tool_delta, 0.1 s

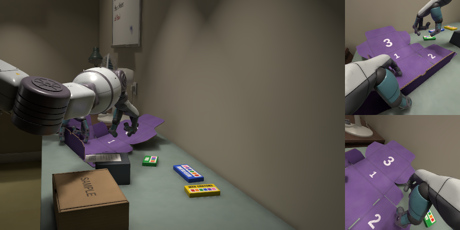R -194 329 1290, -18 98 0, 66 12 75, 36, tips 23 19 140, 23 96 141, 8 55 93. L -437 389 1427, 3 91 -41, -96 -9 -27, 53, tips 22 -9 153, 23 -110 154, 8 -54 90. Base. Camera 416, 1 18 98, 100 -4 0

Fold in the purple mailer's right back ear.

R494510513499503518501t500500500i500500500m500500500 L495502514494500498498t500500500i498504500m500500500 B500500500
